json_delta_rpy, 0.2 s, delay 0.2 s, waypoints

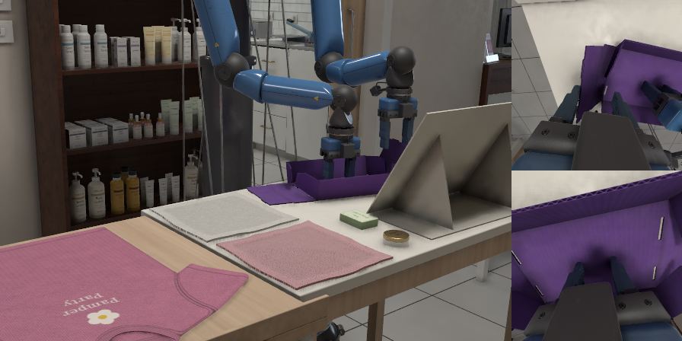R 423 19 795, 0 0 -100, -19 -98 0, 50. L 454 188 891, 0 0 -100, -18 -98 0, 60. Base. Camera 1690 -1088 1272, -80 53 -26, 55 84 2

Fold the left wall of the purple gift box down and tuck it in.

{"right": {"position": {"x": -0.5, "y": -0.3, "z": -5.6}, "rotation": {"roll": 0.2, "pitch": 0.1, "yaw": 0.1}}, "left": {"position": {"x": 8.1, "y": 30.6, "z": 0.0}, "rotation": {"roll": 0.0, "pitch": 0.2, "yaw": -0.5}}, "base": {"forward": 0.0, "left": -0.1, "turn_left": 0.0}}
